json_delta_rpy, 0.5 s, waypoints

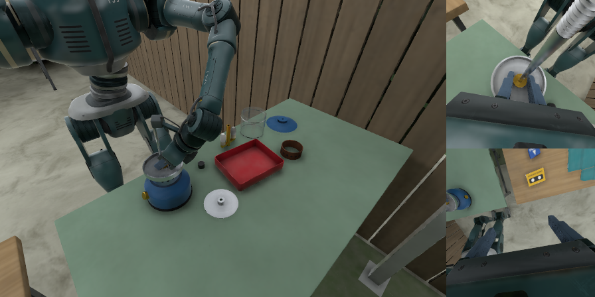R 323 -446 453, 0 0 -100, 0 -100 0, 110. L 408 -16 144, -58 -33 -74, -50 87 0, 29. Base. Camera 857 -179 570, -58 50 -65, 65 76 0

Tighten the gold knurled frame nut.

{"right": {"position": {"x": 0.0, "y": 0.1, "z": 0.0}}, "left": {"position": {"x": -0.1, "y": -0.4, "z": 0.0}, "rotation": {"roll": 0.0, "pitch": 0.0, "yaw": 4.0}, "grip": 0.38}}
